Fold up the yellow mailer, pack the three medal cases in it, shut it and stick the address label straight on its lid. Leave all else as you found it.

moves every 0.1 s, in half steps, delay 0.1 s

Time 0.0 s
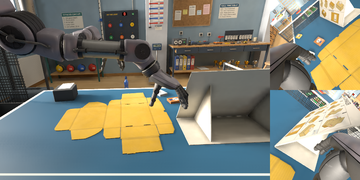C520 R532564384500600500600500496096t515488623i526605624m505606625r484606622l460602603e432497355 L470549475500600500400500504096t515512623i526395624m505394625r484394622l460398603e365503483

hold
R500496500 L500496500
R500486500e500486500 L500486500e500486500
R500474500e500470500 L500474500e500472500
R500462500e500460500 L500462500e500462500
R500452500e497460501 L500452500e500456504
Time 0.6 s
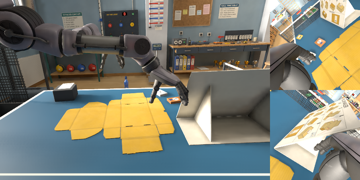C520 R532560384500600500600500496096t515488623i526605624m505606625r484606622l460602603e432495355 L470545475500600500400500504096t515512623i526395624m505394625r484394622l460398603e365500483

R500448500e497458501 L500448500e501454505
R500450500e499458502 L500450500e500456504
R500456500e500458500 L500456500e501458503
R500460500e500458500 L500462500e500460500
R500462500e500460500 L500462500e501460498
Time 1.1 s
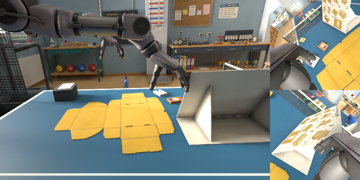C520 R532547384500600500600500496096t515488623i526605624m505606625r484606622l460602603e432484356 L470532476500600500400500504096t515512623i526395624m505394625r484394622l460398603e365488484

R500460500e500458500 L500460500e500460500
R500458500e500458500 L500458500e500458500
R500460500e501458498 L500460500e499460497
R501458498e500456500 L500456500e500458500
R500460500e501456498 L500458500e500458500
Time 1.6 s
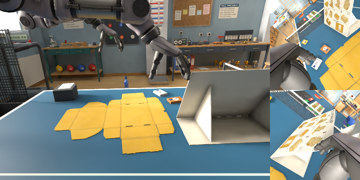C520 R532536384500600500600500496096t515488623i526605624m505606625r484606622l460602603e432473356 L470521475500600500400500504096t515512623i526395624m505394625r484394622l460398603e365478484

R500458500e500458500 L500458500e500458500
R500460500e500458500 L500462500e499460497
R500472500e504458498 L500472500e500464493
R500486500e504470498 L500486500e500476493
hold
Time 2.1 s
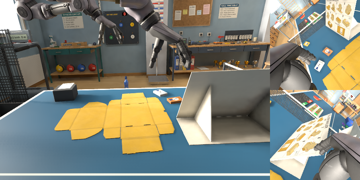C520 R532527384500600500600500496096t515488623i526605624m505606625r484606622l460602603e432461355 L470512475500600500400500504096t515512623i526395624m505394625r484394622l460398603e365467484

hold
hold
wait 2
L502500501
L505500503502498497500
L509500508502496492500
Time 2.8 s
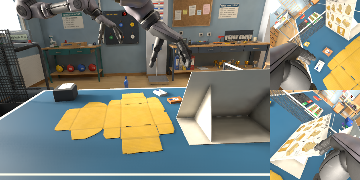C520 R532527384500600500600500496096t515488623i526605624m505606625r484606622l460602603e432460355 L470512476500600500400500504096t515512623i526395624m505394625r484394622l460398603e365466483

L514500511503494488500
L519500514505492484500
L526500516507492481500
L527498517510492476500
L529494518510494471500
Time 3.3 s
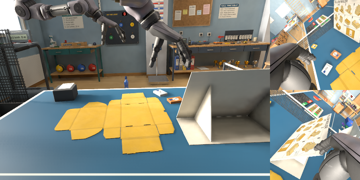C520 R532527384500600500600500496096t515488623i526605624m505606625r484606622l460602603e432460355 L475512479512599504401512499096t515512623i526395624m505394625r484394622l460398603e364467481

L528494512513496468500
L527492502514502466500
L526484488516508465500
L523476477522514464500
L520470463525522466500
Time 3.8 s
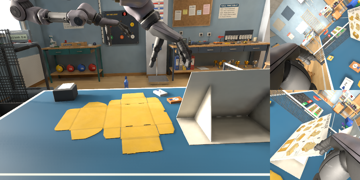C520 R532527384500600500600500496096t515488623i526605624m505606625r484606622l460602603e432460355 L483509481540590516408540502096t515512623i526395624m505394625r484394622l460398603e362469474

L515472444528528470500
L511478427527534474500
L502490408527542479500
L491504396525548485500
L476524382525554494500
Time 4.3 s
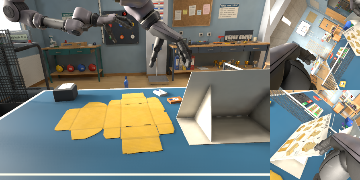C520 R532527383500600500600500496096t515488623i526605624m505606625r484606622l460602603e432460355 L488502465567572521427557537096t515512623i526395624m505394625r484394622l460398603e360471465

L464542375523556500500
L449560373521558508500
L435574376519558514500
L420586386520558521500
L407594394520558529500
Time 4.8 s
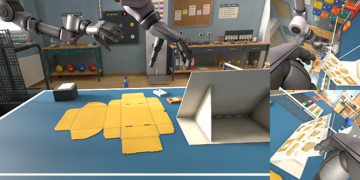C520 R532527384500600500600500496096t515488623i526605624m505606625r484606622l460602603e432460355 L477515431571570501456543579096t515512623i526395624m505394625r484394622l460398603e358471457

L399594413519554535500
L390594426518552539500
L387588443518546539500
L391576459517540538500
L394568470517536538500
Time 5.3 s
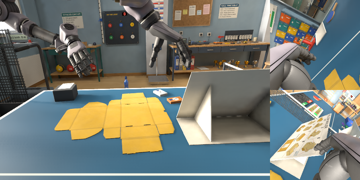C520 R532527384500600500600500496096t515488623i526605624m505606625r484606622l460602603e432460355 L448540407543589488490518598096t515512623i526395624m505394625r484394622l460398603e357471450

L401558482518532536500
L413546489515526533500
L425536496513522529500
L439528500511518523500
L454520502510514518500
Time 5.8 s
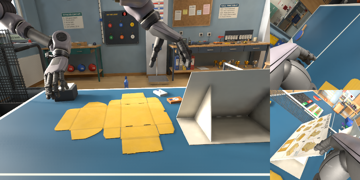C520 R532527384500600500600500496096t515488623i526605624m505606625r484606622l460602603e432460355 L421555403511599495514504599096t515512623i526395624m505394625r484394622l460398603e356471445

L466512503508508514500
L483506501505504508500
L495502501
L500500500
hold
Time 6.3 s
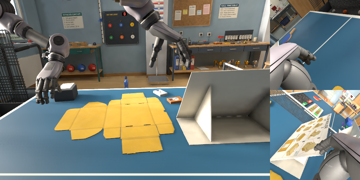C520 R532527384500600500600500496096t515488623i526605624m505606625r484606622l460602603e432460355 L413559403500600500522500598096t515512623i526395624m505394625r484394622l460398603e356471443

hold
Lm500501500
Lm500515500r501508501l500501501
Lm500547485r503538496l504520506
Li500501500m500554465r505562470l511551497
Lm500539454r504551450l512560470
Lm500516466r501524456l507538452
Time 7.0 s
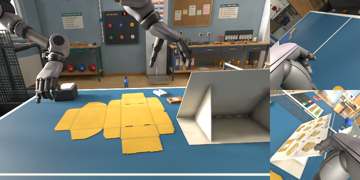C520 R532527384500600500600500496096t515488623i526605624m505606625r484606622l460602603e432460355 L413559403500600500521500598079t515512623i526395625m505441609r488437614l466425609e356471443

Ll502512465
Lr500501493l500500486
Lr500499495l500500496
Lr500499496l500499497
R499502497
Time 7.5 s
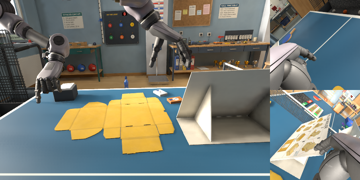C520 R532527384500600500600500496096t515488623i526605624m505606625r484606622l460602603e432460355 L413559403500600500521500598071t515512623i526396624m505457575r489461568l473463562e356471443

R498506492498502499500
R498512485494504499500
R498516480492506498500
R497518475491508495500
R495522469490510494500
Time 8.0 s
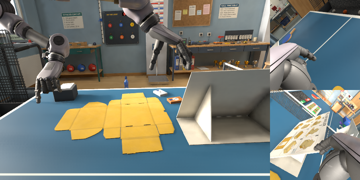C520 R531529381501600497600499493096t515488623i526605624m505606625r484606622l460602603e432460355 L413559403500600500521500598071t515512623i526396624m505457575r489460566l473462560e356471443

R494524464487510494500
R494524459485510493500
R492526451485510491500
R492528448483510490500
R489528444482510487500
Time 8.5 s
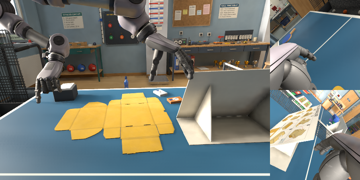C520 R530535370507599485598491485096t515488623i526605624m505606625r484606622l460602603e429463354 L413559403500600500521500598071t515512623i526396624m505457575r489460566l473462560e356471443

R489526444481508486500
R487526441479506485500
R489522442480504483500
R487520441481502481500
R485518444479500480500
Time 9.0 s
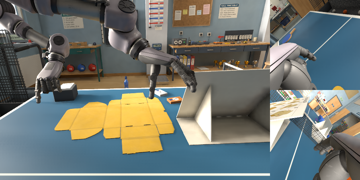C520 R528542353518593467595474481096t515488623i526605624m505606625r484606622l460602603e424466352 L413559403500600500521500598071t515512623i526396624m505457575r489460566l473462560e356471443

R484516446479496480500
R484514450481492481500
R481512454482488484500
R479512461483484485500
R476512467485480486500
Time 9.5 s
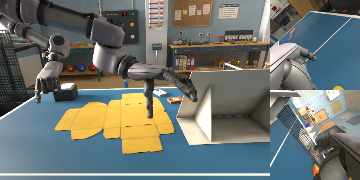C520 R524546339536581454590456492096t515488623i526605624m505606625r484606622l460602603e418469350 L413559403500600500521500598071t515512623i526396624m505457575r489460566l473462560e356471443

R474512473486478489500
R472514476485476493500
R469516479485474498500
R465516481486474501500
R464514483485474502500
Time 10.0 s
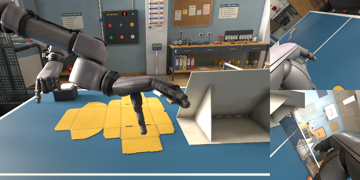C520 R518549332552572453585450517096t515488623i526605624m505606625r484606622l460602603e409473348 L413559403500600500521500598071t515512623i526396624m505457575r489460566l473462560e356471443

R465510481482476503500
R468504480478476501500
R469496479477476500500
R469488481476478497500
R472478481476478493500
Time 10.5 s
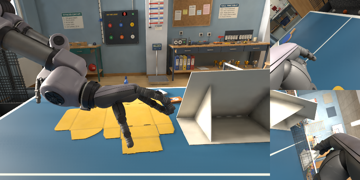C520 R509551327561565455579457544096t515488623i526605624m505606625r484606622l460602603e400476345 L413559403500600500521500598071t515512623i526396624m505457575r489460566l473462560e356471443

R470474484480476490500
R466470491483472490500
R458470500487470490500
R449472507495466492500
R440476515502464497500
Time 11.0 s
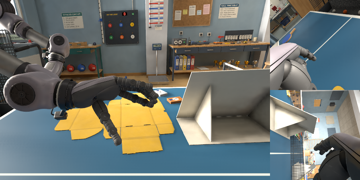C520 R500543324575553460563461568096t515488623i526605624m505606625r484606622l460602603e388478339 L413559403500600500521500598071t515512623i526396624m505457575r489460566l473462560e356471444

R430484523507462504500
R420494531510460511500
R412502533513460517500
R404508535511460523500
R399514532510464530500
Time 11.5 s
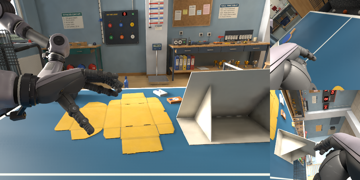C520 R481541332580559491539460583096t515488623i526605624m505606625r484606622l460602603e370476328 L413559403500600500521500598071t515512623i526396624m505457575r489460566l473462560e356471444

R395518530510468534500
R396520525508470537500
R391522521504472540500
R391524513501476540500
R396522509499480539500
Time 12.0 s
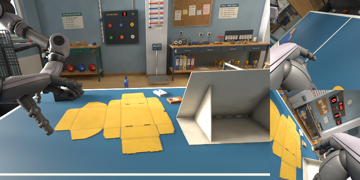C520 R452546340556581515527465590096t515488623i526605624m505606625r484606622l460602603e357471317 L413559403500600500521500598071t515512623i526396624m505457575r489460566l473462560e356471444

R404518504499482537500
R411516500497484536500
R417516494496488533500
R428512491494492529500
R437510492493492526500
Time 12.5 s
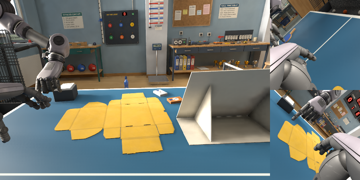C520 R425552341524595518523476594096t515488623i526605624m505606625r484606622l460602603e348466311 L413559403500600500521500598071t515512623i526396624m505457575r489460566l473462560e356471443

R446508493494494522500
R459504494497496517500
R466504494497496512500
R480502495498498508500
hold
